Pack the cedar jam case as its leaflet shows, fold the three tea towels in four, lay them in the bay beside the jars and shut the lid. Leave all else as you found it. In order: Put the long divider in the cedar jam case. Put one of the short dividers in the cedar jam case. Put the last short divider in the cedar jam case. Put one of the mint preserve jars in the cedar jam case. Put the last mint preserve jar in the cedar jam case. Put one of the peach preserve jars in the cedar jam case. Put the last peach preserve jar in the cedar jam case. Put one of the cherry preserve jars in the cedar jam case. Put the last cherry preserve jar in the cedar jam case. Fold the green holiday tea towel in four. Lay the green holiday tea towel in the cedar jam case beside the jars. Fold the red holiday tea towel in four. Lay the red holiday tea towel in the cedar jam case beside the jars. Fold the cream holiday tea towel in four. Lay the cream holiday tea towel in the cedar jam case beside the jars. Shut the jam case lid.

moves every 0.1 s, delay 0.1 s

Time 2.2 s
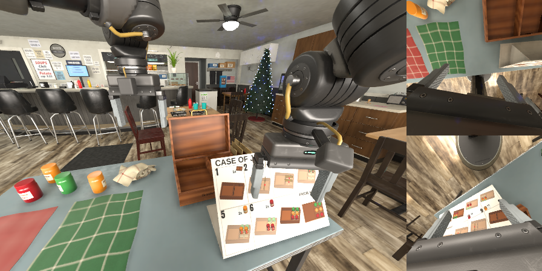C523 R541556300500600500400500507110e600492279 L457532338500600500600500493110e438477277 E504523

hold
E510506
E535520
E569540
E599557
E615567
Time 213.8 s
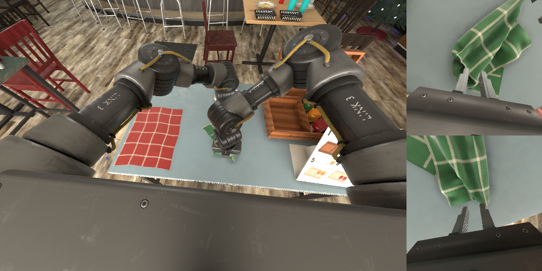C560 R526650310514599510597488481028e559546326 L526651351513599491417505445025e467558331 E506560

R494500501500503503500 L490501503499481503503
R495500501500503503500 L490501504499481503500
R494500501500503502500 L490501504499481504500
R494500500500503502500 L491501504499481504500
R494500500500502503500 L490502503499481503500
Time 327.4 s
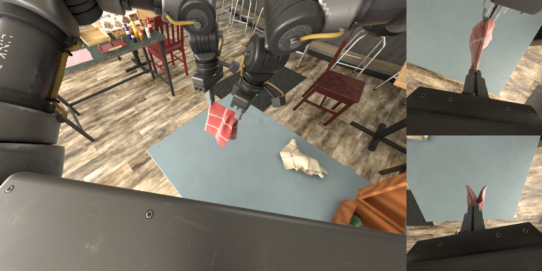C557 R530593329494600504442500418002e591508309 L506593346513599489442499419004e440510332 E509557

hold
hold
hold
hold
hold
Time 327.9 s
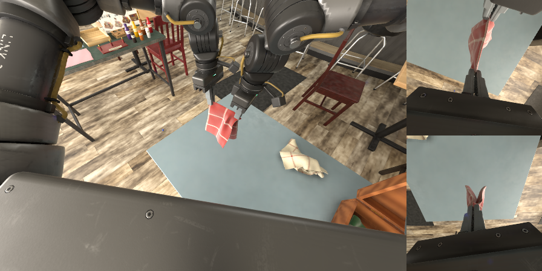C557 R530593329494600504442500418002e591508309 L507593346513599489441499419004e440510332 E509557

hold
hold
hold
hold
hold
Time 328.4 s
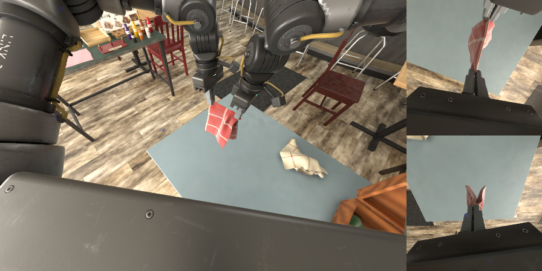C557 R530593329494600504442500418002e591508309 L507593346513599489441499419004e440510332 E509557

hold
hold
hold
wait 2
B500500498
B500500492
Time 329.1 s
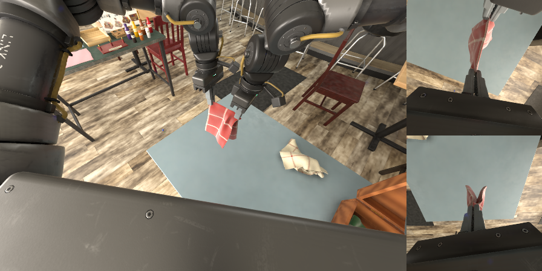C557 R530593329494600504442500418002e591508309 L507593346513599489441499419004e440510332 E509557

B500500483
B501500474
R502500499 B501500466
B501500457
B501500450
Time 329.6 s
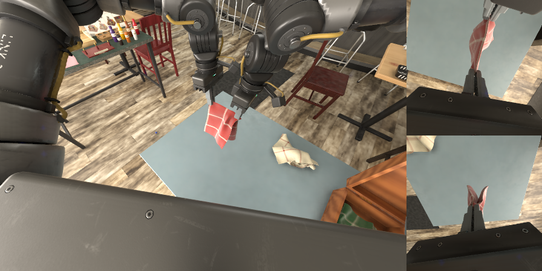C557 R530593329494600504442500418002e589508310 L507593346513599489442499419004e438510330 E509557

R501499499 L501499499 B501500445
R501499499 B501500438
B501500432
L502500500 B501500427
B501500424
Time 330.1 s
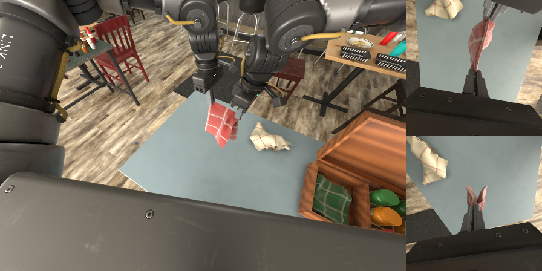C557 R530593329494600504442500418002e591508308 L507593346513599489442499419004e440510332 E509557

R501500499 B501500421
B501500418
B502500418
B502500418
B501500418
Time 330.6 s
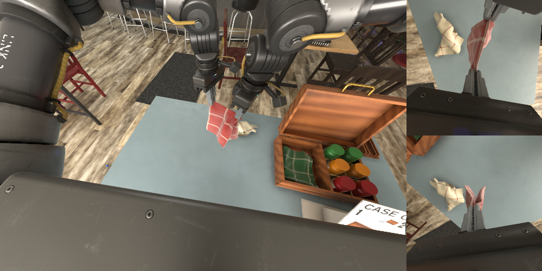C557 R530593329494600504442500418002e591508309 L507593346513599489442499419004e440510332 E509557

B501500418
B502500421
B502500425
B501500429
B501500433
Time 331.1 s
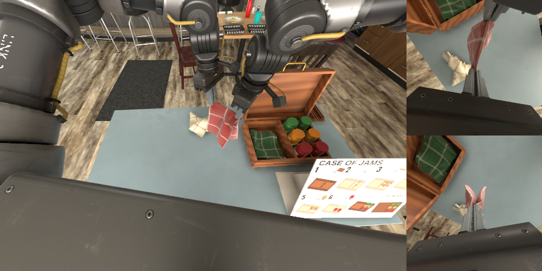C557 R530593329494600504442500418002e591508308 L507593346513599489442499419004e440510331 E509557

B501500439
L499499499 B501500445
B501500453
R499500500 L498500500 B501500460
B501500468
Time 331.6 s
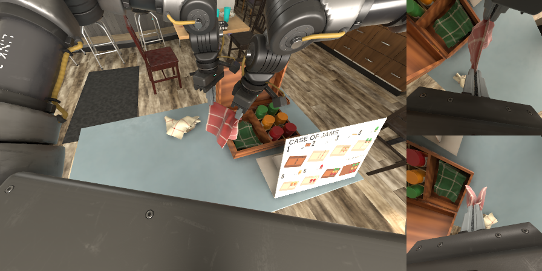C557 R530593329494600504442500418002e591508309 L507593346513599489442499419004e440510332 E509557

R498500500 L498500500 B500500476
B500500484
L498499500 B500500492
R499499500
hold
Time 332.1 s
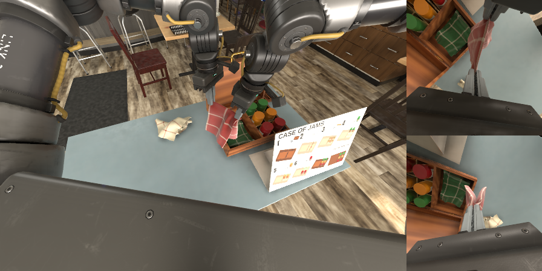C557 R530593329494600504442500418002e591508309 L506593346513599490442499419004e440510332 E509557

hold
hold
hold
hold
hold
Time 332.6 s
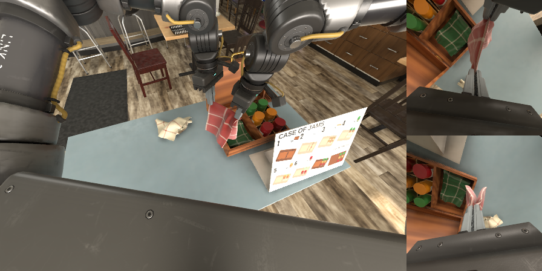C557 R530593329494600504442500418002e591508309 L506593346513599489442499419004e440510332 E509557

E494498
E479492
E465488
E464488
hold
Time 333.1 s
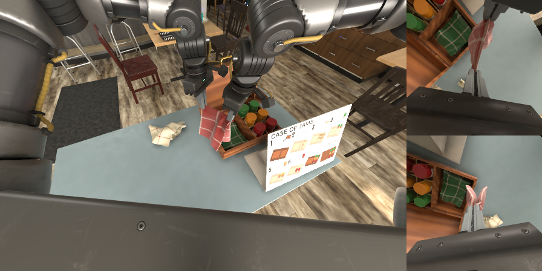C555 R519594331494600504451500413002e582509318 L494594346514599491451499413004e429511324 E502555

hold
hold
hold
hold
hold
hold
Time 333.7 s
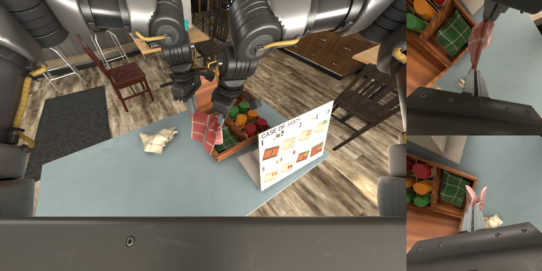C554 R515594331494600503455500411002e578509321 L489594345515599492455499411004e425511321 E500554

hold
R500500501500499500500
R501500503 L500499501501499500500
R502499506500497500500 L500499502501497500500
R502499508501495500500 L500499503501495499500
R502499511501493499500 L499499504501492499500
R503499514501491499500 L499498505501491499500
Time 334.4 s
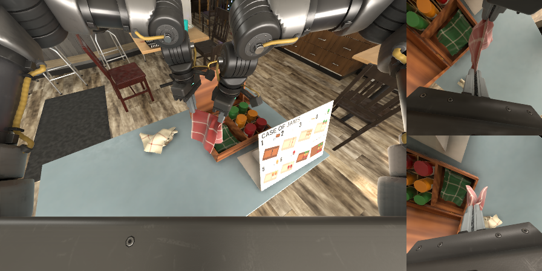C554 R515594335494600504461501408002e578509321 L489594346516599494461501408004e424512321 E500554

R503498517502489500500 L499498506501489499500
R504498519502487500500 L500498507501488500500
R504498519502487500500 L500498506502487500500
R504498520502487499500 L501498507502487500500
R503498520502487500500 L500498507502486499500
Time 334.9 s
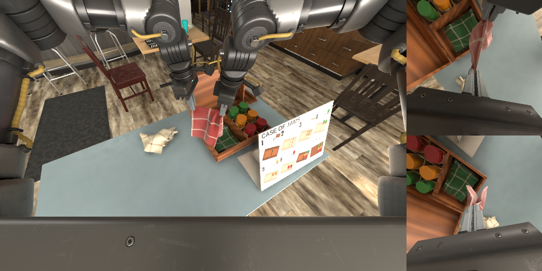C554 R517593344493600505482503402002e578509321 L489593350517598500481503402004e422513321 E500554

R503498520502487500500 L501498507502487500500
R504499519502487500500 L502498506502487500500
R506499520503487499500 L505499506502487500500
R507500520503487500500 L507500507503487500500
R508500520504487500500e502498499 L509501508504487500500
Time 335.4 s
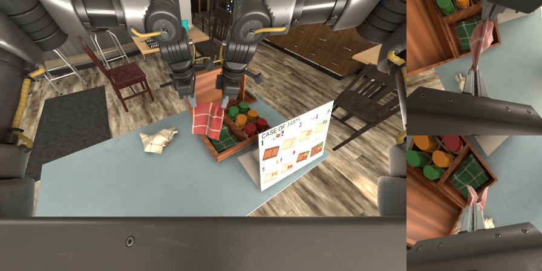C554 R519592354493600506503507400002e578509321 L490592353517598507502506400004e424513321 E500554

R510501521504487500500e504498498 L511501508504487500500
R512501521505488501500e506500499 L513501508504487501500
R513502521505488501500 L515502508505487501500
R514503520506488501500 L517502508506488501500
R513503520506488502500 L517503508505488501500
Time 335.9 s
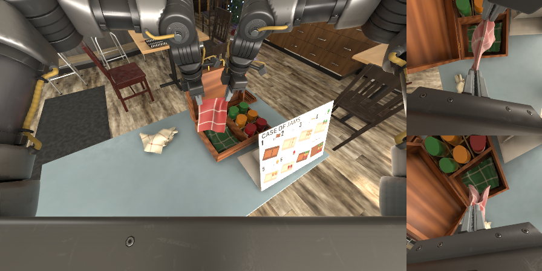C554 R525593365489599512527515405002e581509320 L497593357513597519527515405004e433514322 E500554

R512503520505488502500 L516503508505488502500
R512502519505489502500 L515502508505489502500e527496497
R510502517504490501500 L514502507504490502500e526494495
R509502513503492501500 L511501506504491501500e522494495
R506501510503494501500 L509501504503493501500e519495495
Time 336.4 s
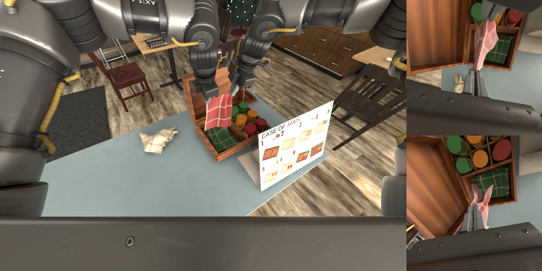C554 R530594374484597517543522412002e585512320 L504594361506596527542522412004e446513321 E500554

R504500507502496501500 L505500504502496501500
R502500505502497501500 L503500502501497501500
L502500501
hold
hold
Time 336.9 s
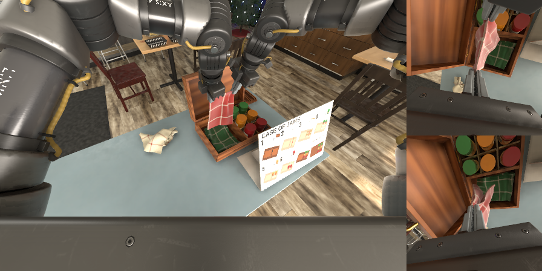C554 R532595377481596518548525416002e587512320 L507595363503595530547525415004e450512320 E500554

hold
hold
hold
hold
hold
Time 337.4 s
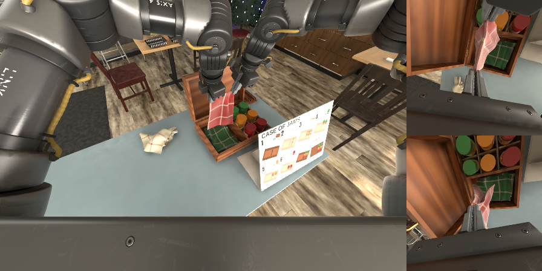C554 R532595377481596518547525416002e587512320 L507595363503595530547525415004e450512320 E500554

hold
hold
hold
hold
R500502500 L499502500
R499504501500499500500 L499504500
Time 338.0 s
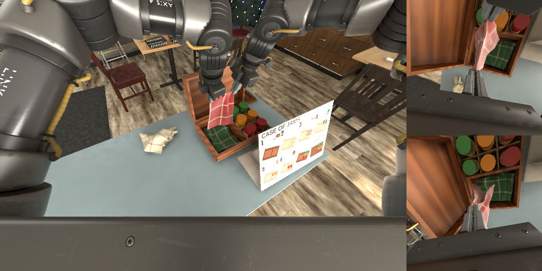C554 R532595377481596518547525416002e587512320 L507595363503595530547525415004e450512320 E500554

R499508502 L499508501501499500500
R498511502501499500500 L499511502501498500500
R498515503501498501500 L499515502501498500500
R498517503501498501500 L499517502501498501500
R498517505501498501500 L499518502501498501500
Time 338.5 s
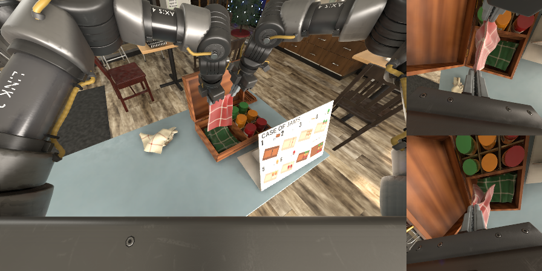C554 R531600378480596519549526417002e587517322 L506600363502595531549526417004e451516322 E500554

R497517505501498500500 L499516503501497501500
R496514507502497501500 L497514504502497500500
R495512508502497501500 L496511505502497501500
R494508510502496501500 L495509507502496501500
R493506511502496501500 L496506509502496501500
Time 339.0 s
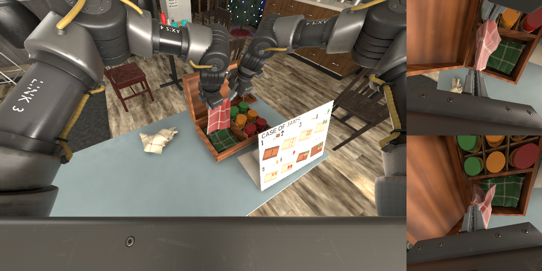C554 R529608381478595520553529420002e585522324 L505608365499594533552529420004e452521323 E500554

R493505513502496501500 L495505510502496501500
R493504513503496502500 L495503510502496502500
R492502513503496502500e489503504 L494502510502496502500
R492501513502497501500 L494502510502496501500
R492500513502497501500 L494501510502496501500
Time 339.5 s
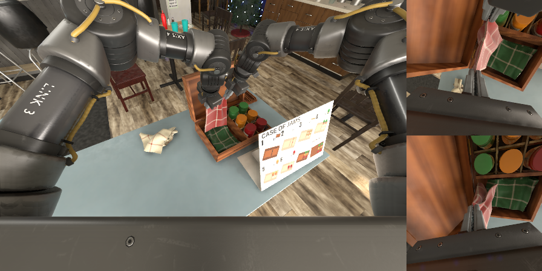C554 R525610389474594522558533426002e580525326 L502610371494593536558533425004e454524323 E500554

R492501513502497501500 L494501510502497501500
R493501512502497501500 L494500509502497501500
R494500510502497501500 L496500508502497501500
R496500507501498501500 L497500505e505499499
R498500504 L498500503501499501500
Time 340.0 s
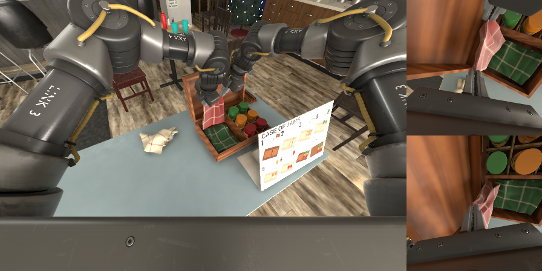C554 R522610394471593523561536429002e576527327 L500610375491592538561536429004e456524323 E500554

R499500502
hold
hold
hold
hold
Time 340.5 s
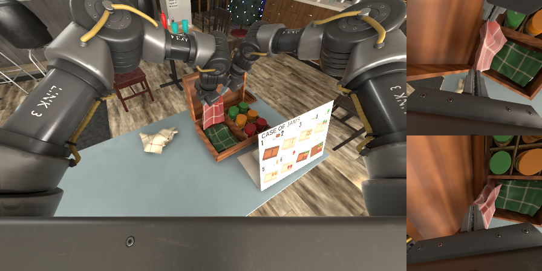C554 R521610395471593523561536429002e575527328 L499610376490592539561536429004e456524323 E500554

hold
hold
hold
hold
hold
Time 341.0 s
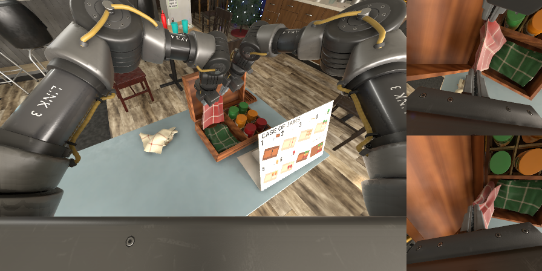C554 R521610395471593523561536429002e575527328 L499610376490592539561536429004e456524323 E500554

hold
hold
hold
hold
R500501500 L500502500
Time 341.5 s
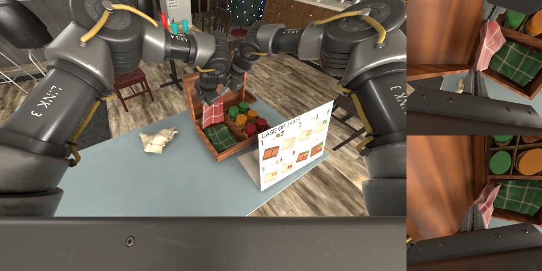C554 R521610395471593523561536429002e575527328 L499610376490592539561536429004e456524323 E500554

R500503499 L500504500
R500507499 L500507499
R500510499 L501510499
R501510497 L502510497
R503508494 L503508494
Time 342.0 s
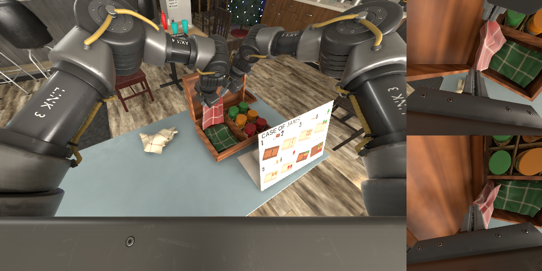C554 R521614394471593523561536429002e576530328 L499614376490592539561536429004e457527324 E500554

R506505490 L505505490499501499500
R508502487499501500500 L506502488
R508500485 L507500487499501500500
R508499485499502499500 L507499486499501500500
R508500485499502499500 L508499485499502499500
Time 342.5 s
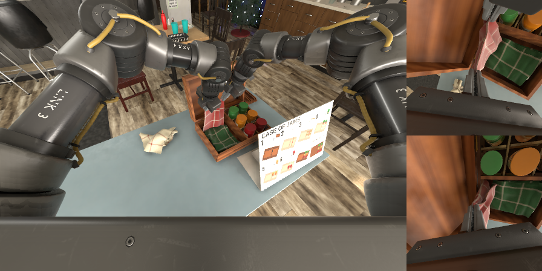C554 R525616389472593522560536428002e583529327 L502615371491592538560535428004e457527324 E500554

R509500485499502499500 L507500485499502499500
R508500483499502499500 L507501485499502499500
R509501483498502499500 L508502485498502499500
R510502483498502499500 L509502485498502498500e502497499
R510502483498502498500 L508502484498502498500
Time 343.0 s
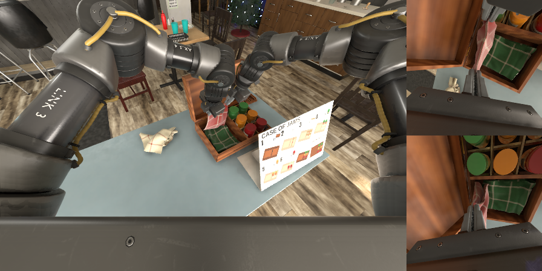C554 R529616380474594521558533425002e590527325 L506616363494593536558532425004e457526324 E500554

R509503482498502498500 L508503484498502499500
R509505482497502498500e508496496 L508504484497502499500
R510506482497503498500e507497497 L508507485497503498500
R510508483497503498500e507498497 L508508485497503498500
R509509483497502498500 L508509485497503498500
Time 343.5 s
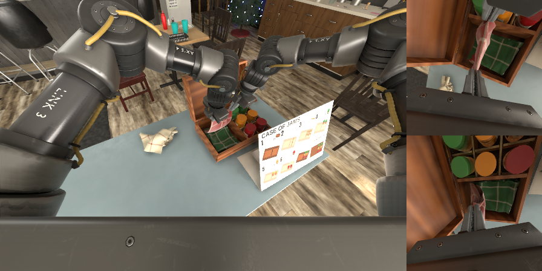C554 R534618372478596519556528422002e594526323 L511618355498595532555528421004e458527324 E500554

R509510483497502498500 L508510484497502498500
R509510482497502498500 L508510484497502498500
R509511483497502498500 L508511485497502498500
R509513484496502498500 L507512486497502498500
R508514486496502498500 L506514488497502498500
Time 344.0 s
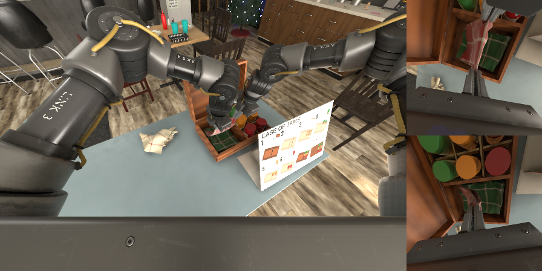C554 R539623363482597515553522418002e597527322 L515624348503596527553522418004e458531324 E500554

R506515488496502498500 L506516489496502497500
R506516488496501498500 L506517490496502497500
R506517488496501498500 L505516490496501498500
R506517488497501498500 L505516490497501498500
R506517489497502498500 L505517490497501498500
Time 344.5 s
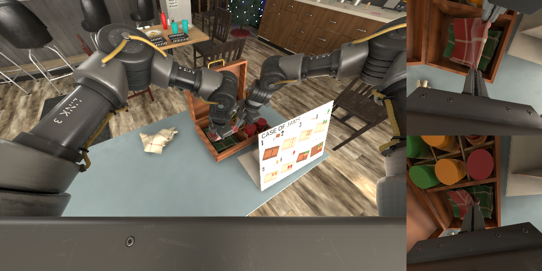C554 R543632357486599508552515416002e598532323 L518632342507598521551514415004e458538326 E500554

R505517490497502498500 L505517491497502498500e501512501
R504517492497501498500 L503517493497501498500e500511501
R503518494497501498500 L502518495497501498500
R502518496 L501518496
R502518496498501499500e495508503 L501518497498501499500
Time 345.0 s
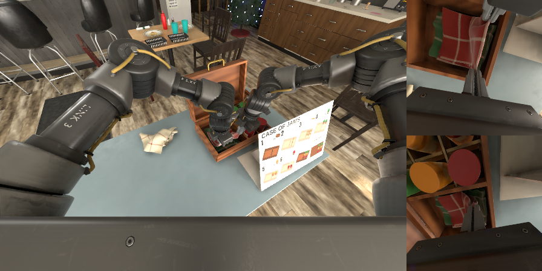C554 R545641353489599504550509414002e597538325 L520641339511598516550509414004e458545326 E500554

R502518496498500499500e495508503 L502518497498501499500
R501517497498500499500e496512503 L502518497498501499500
R501517497e498517502 L501517497
R501516497499501499500e500519501 L500516498499500499500
R501512498e501516500 L501512499499500499500
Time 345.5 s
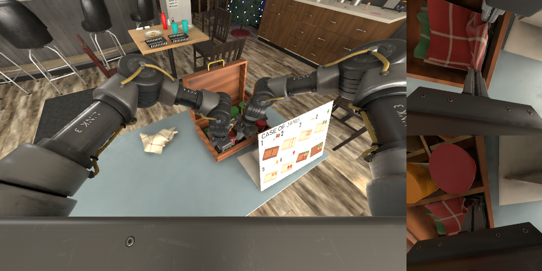C554 R546650351491600501550505413002e595545326 L521650337512598513549506413004e459552326 E500554

R501508499 L501508499
hold
R500501500
L499500499499500500500
hold
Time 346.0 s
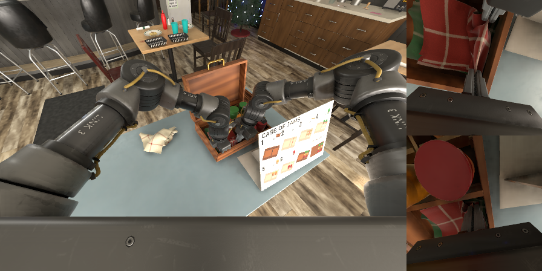C554 R546652351491600501549505413002e596547326 L521652337513598512549504413004e459554326 E500554

L500500500
hold
R500498500 L500498500
R500496500 L499496501
R499492501 L499492502501500500500
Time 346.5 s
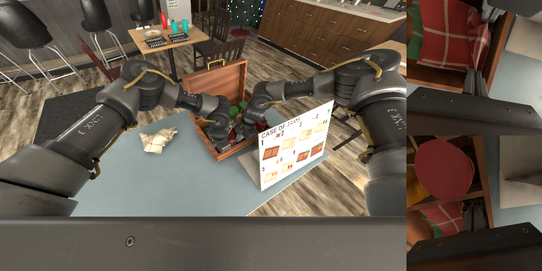C554 R546652351491600501549505413002e596546326 L521652337513598512549504413004e458553326 E500554

R498487503501500500500 L499487502502500501500
R497482504502499501500 L498482503
R497479504 L498479503502499501500
R497476505502499501500 L497477505502499501500
R496476507502499501500 L497476505502499502500e501479499
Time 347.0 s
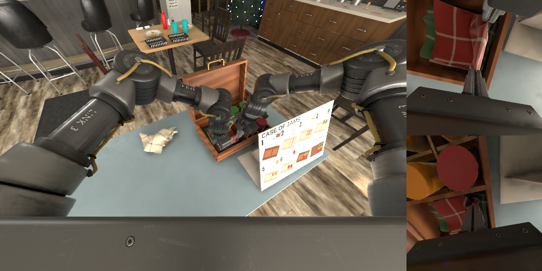C554 R544643353490599503550508414002e597541325 L520643339511598515549508413004e458547326 E500554

R496476508503499502500 L495476507503499502500e500479499
R494477511503499502500 L495477509503498502500e501478498
R493477513504498502500 L494478511503498502500e499480498
R491477515504498502500 L493477513504498502500e498481498
R491476516504498503500 L492476514504498503500
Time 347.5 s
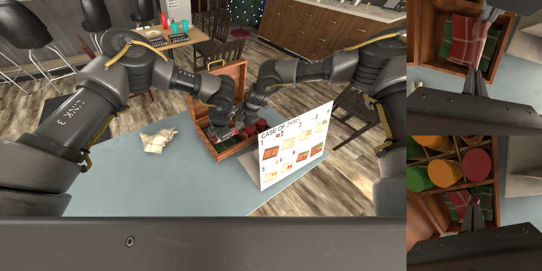C554 R541630359486599509552515416002e597534324 L517630344507597522552515416004e457536326 E500554

R491477516504498503500 L492477514504498503500
R491477516504498503500 L492477515504498503500
R491478517504498502500 L492478515505498503500
R490480517504498502500 L491480516504498502500
R490482518504498502500 L491482516504497502500
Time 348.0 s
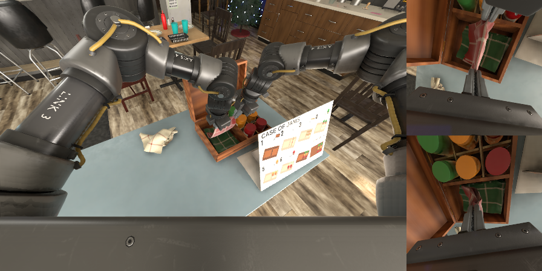C554 R537620367481597515554523419002e596529323 L513620351502596528553523419004e457528324 E500554

R489484519504497503500 L490484517504497502500
R489486519504497503500 L491486517504497503500
R490487519503498502500 L491487518503498503500
R490488519503498502500 L491488517503498502500
R490489519503498502500e489495502 L490489517503497502500
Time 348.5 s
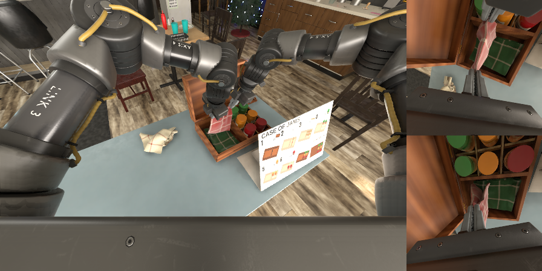C554 R531613377477595519556530423002e591527324 L508613360497594533556529422004e456524323 E500554

R489491519503497502500 L490491516503497502500
R490493518503497501500 L492494515503498502500
R491496517502498501500 L492496515502498501500
R491499516502498501500 L492498514502497501500
R491500516502497501500 L492500514502497501500e502499499
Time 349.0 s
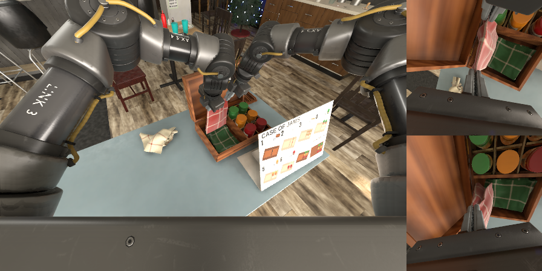C554 R526610386473594522559534427002e585526326 L504610368493593537559534426004e456523323 E500554

R491500516502497501500 L493501514502497501500
R491500516502498501500 L493500514501497501500
R492500514501498501500 L493500512501498501500
R492500513501498501500 L494500511501498501500
R494500511501498501500 L495500509501498501500
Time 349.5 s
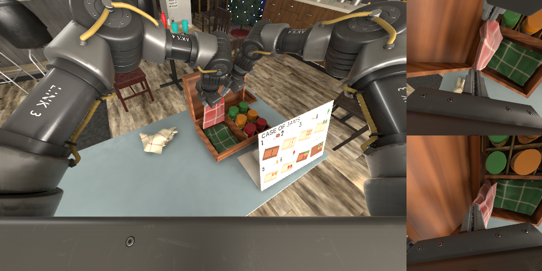C554 R522610393471593523562536430002e578529328 L500610375490592538561536430004e457524323 E500554

R496501507 L496500506
R499500503 L498500503501499500500
R500500501
hold
hold
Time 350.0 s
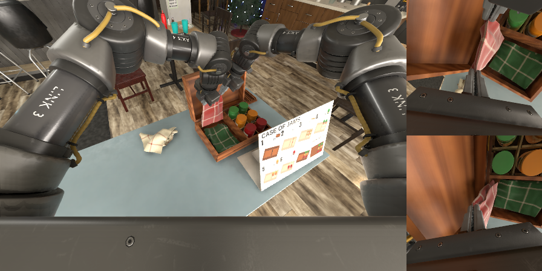C554 R521610395470593523562537431002e575530328 L499610376489591539562537431004e457524323 E500554

hold
hold
hold
hold
hold
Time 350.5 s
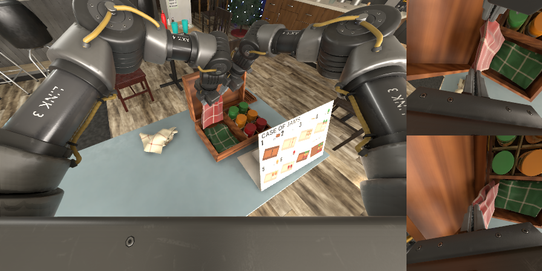C554 R521610395470593523562537431002e575530328 L499610376489591539562537431004e457524323 E500554

hold
hold
hold
hold
R500501500 L500501500
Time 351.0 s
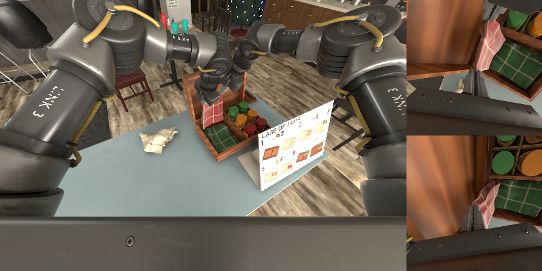C554 R521610395470593523562537431002e576530328 L499610376489591539562537431004e457524323 E500554

R500504500 L500504500
R500508500 L500508500
R500511499 L500511499
R500513499 L500513499
R500513498 L501513498
